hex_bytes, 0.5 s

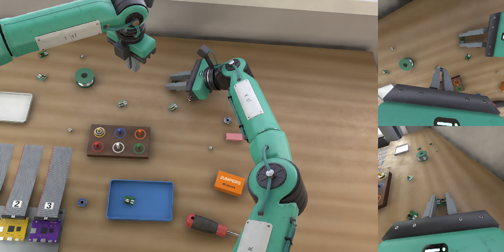R 15 951 651, -81 54 24, 28 0 96, 24. L -89 832 617, 0 100 1, 83 1 -56, 7. Base. Camera 966, 6 88 47, 100 -6 0

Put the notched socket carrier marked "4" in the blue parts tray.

92176B73A7D87F6811FFF8018A783A800800800FFF800800800
